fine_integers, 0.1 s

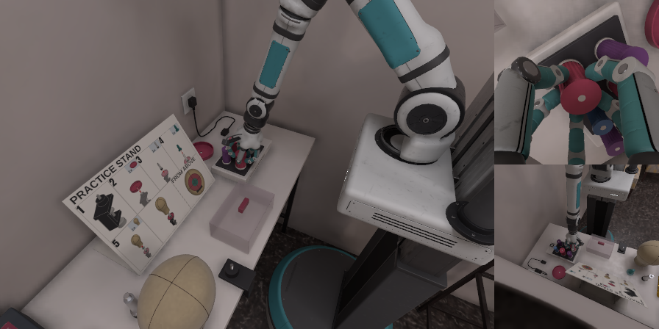R 524 -43 105, 25 -3 -97, 13 -99 6, 36, tips 0 -27 146, 28 -9 146, 16 22 146, -14 19 146, -23 -8 146. Base. Camera 204 607 772, 30 -65 -70, -90 -44 3
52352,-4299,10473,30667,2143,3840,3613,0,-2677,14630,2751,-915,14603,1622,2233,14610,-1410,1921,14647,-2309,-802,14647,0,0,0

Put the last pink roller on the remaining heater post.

52292,-4263,9979,30647,2135,3828,2135,0,-1671,14172,1347,-421,13947,780,1005,14009,-560,661,13946,-917,-444,13945,-20,4,0
